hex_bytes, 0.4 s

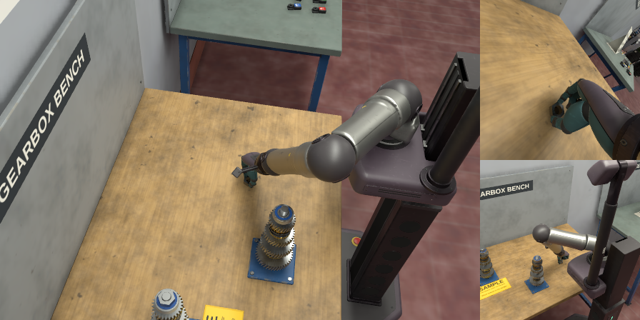R 105 1221 960, 0 100 0, -37 0 93, 15, tips 15 24 124, 15 66 125, 6 43 72, -10 40 64, -21 39 58. Base. Camera 1236, 5 76 65, 100 -6 0

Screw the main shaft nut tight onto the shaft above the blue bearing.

80C7DB70C8007FE7D5FFB8058187F28077DD7F38018027C78017FF7CA8098007D7800800800
